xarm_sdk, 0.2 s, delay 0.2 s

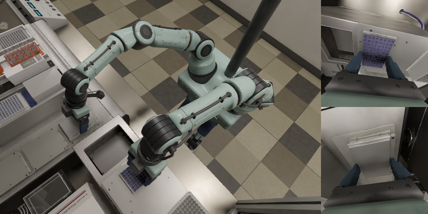R 592 -231 967, 31 0 -95, 0 100 0, 87. L 533 96 1100, 28 0 -96, 0 100 0, 68. Camera 582 174 1698, -35 -29 -89, -74 66 7
right.set_servo_cartesian([591.6, -231.2, 967.0, -180.0, 17.9, 180.0])
right.set_gripper_position(785)
left.set_servo_cartesian([532.8, 96.0, 1099.6, 179.9, 16.0, -179.7])
left.set_gripper_position(612)

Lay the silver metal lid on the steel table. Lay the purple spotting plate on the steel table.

right.set_servo_cartesian([591.6, -231.2, 981.6, -180.0, 17.9, 180.0])
right.set_gripper_position(724)
left.set_servo_cartesian([530.8, 95.7, 1112.6, 179.9, 16.0, -179.7])
left.set_gripper_position(548)
